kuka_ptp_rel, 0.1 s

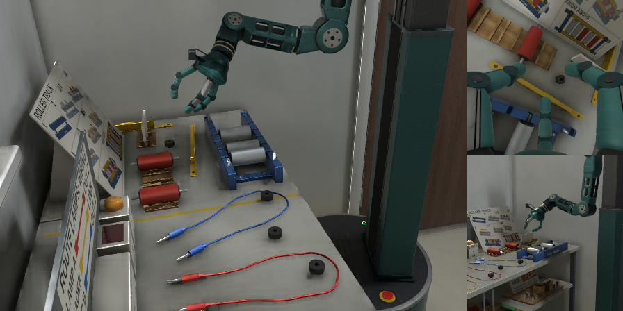R joints -4 0 105 49 -79 64, 499 132 164, 63 19 -76, 28 -96 -2, 61, tips 0 -38 153, 34 19 153, -34 20 152. Torso joints 733. Base. Camera 277 1278 603, 8 -88 -46, -100 -7 -5

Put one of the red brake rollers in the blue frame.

PTP_REL {A1 -1.94, A2 7.07, A3 -5.17, A4 -1.88, A5 -4.36, A6 6.36}
GRIP(60.4)
